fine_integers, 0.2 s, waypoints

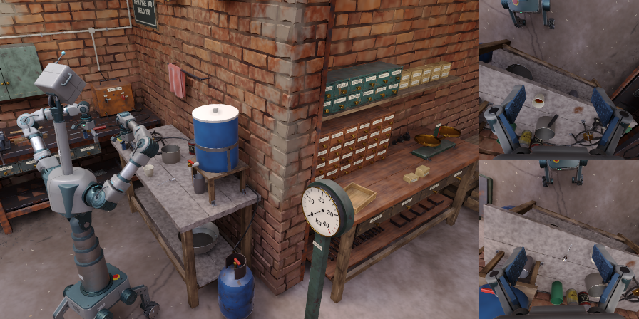R 382 -48 382, -1 0 -100, 0 100 0, 96. L 354 283 386, 0 0 -100, 0 100 0, 96. Base. Camera -754 -1602 1313, 73 49 -48, 56 -83 -1
38216,-4843,38247,-8,-31364,-52,9599,35354,28338,38644,9,-31390,1,9600,0,0,0

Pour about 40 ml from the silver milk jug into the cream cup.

38026,-4809,38299,-8,-31405,-41,9600,35164,28378,38676,8,-31413,5,9600,1186,-406,226
